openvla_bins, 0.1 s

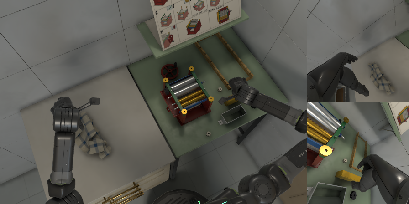R 392 -46 1318, 24 36 90, -22 -88 41, 29, tips 15 16 124, 15 77 126, 6 44 74, -10 40 66, -22 39 60. L -298 48 1024, 3 42 91, 56 75 -36, 96, tips 15 12 123, 21 -106 124, 4 -106 125, -13 -107 122, -28 -104 102. Base. Camera 1329, -3 -42 -91

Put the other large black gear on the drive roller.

148 133 137 125 115 138 78 128 128 128 128 128 128 128 128 128 128 128 128 128 128 128 128 128 128 128 128 128 255 128 128 128 128 128 128 128 128 128 128 128 128 128 128 128 128 128 128
